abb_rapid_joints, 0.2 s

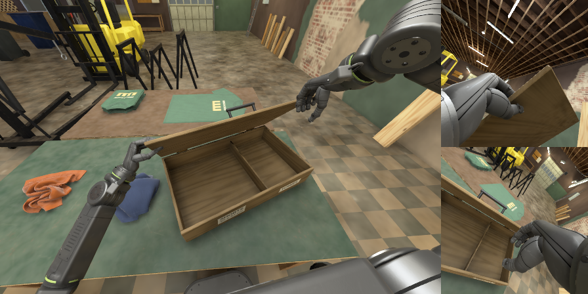R joints 165 77 -133 126 93 -81 46, 415 -308 483, 0 0 -100, 100 0 0, 34, tips 13 16 105, 18 62 105, 3 62 105, -11 63 102, -23 65 92. L joints 8 31 -14 111 138 -21 -38, 509 109 358, 23 -97 0, -76 -18 -62, 4, tips 13 -29 105, 16 -45 105, 4 -46 105, -10 -46 102, -23 -46 92. Torso joints 800. Base. Head -12 45. Camera 131 -18 693, 69 -15 -71, -21 -98 0
T_ROB_R: MoveAbsJ [165.4,77.3,-133.1,126.2,93.0,-80.9,45.5], vmax, fine, tool0;
T_ROB_R: g_MoveTo 33.5;
T_ROB_R: Set_thumb [12.9,16.2,104.7];
T_ROB_R: Set_index [18.1,62.3,105.1];
T_ROB_R: Set_middle [3.5,62.4,105.1];
T_ROB_R: Set_ring [-10.7,63.0,102.1];
T_ROB_R: Set_little [-22.9,64.7,91.9];
T_ROB_L: MoveAbsJ [7.8,31.5,-14.0,111.4,137.6,-21.2,-37.8], vmax, fine, tool0;
T_ROB_L: g_MoveTo 4.2;
T_ROB_L: Set_thumb [12.6,-28.9,104.9];
T_ROB_L: Set_index [16.2,-45.2,104.8];
T_ROB_L: Set_middle [4.0,-46.1,105.3];
T_ROB_L: Set_ring [-10.4,-46.3,102.2];
T_ROB_L: Set_little [-23.3,-45.8,92.2];
Set_torso [800.1];
Set_base [0.0,0.0,0.0];
Set_head [-11.9,45.0];

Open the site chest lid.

T_ROB_R: MoveAbsJ [165.4,77.3,-133.1,126.2,92.9,-80.8,45.5], vmax, fine, tool0;
T_ROB_R: g_MoveTo 33.3;
T_ROB_R: Set_thumb [12.9,15.7,104.5];
T_ROB_R: Set_index [18.0,61.9,105.6];
T_ROB_R: Set_middle [3.5,61.7,104.9];
T_ROB_R: Set_ring [-10.7,62.3,102.3];
T_ROB_R: Set_little [-23.3,64.5,91.8];
T_ROB_L: MoveAbsJ [13.3,36.4,-18.5,110.6,138.5,-15.5,-30.0], vmax, fine, tool0;
T_ROB_L: g_MoveTo 0.0;
T_ROB_L: Set_thumb [19.2,-65.9,83.8];
T_ROB_L: Set_index [16.6,-29.2,96.9];
T_ROB_L: Set_middle [4.1,-39.1,102.0];
T_ROB_L: Set_ring [-10.2,-41.9,100.5];
T_ROB_L: Set_little [-21.1,-41.9,90.9];
Set_head [-11.8,45.0];
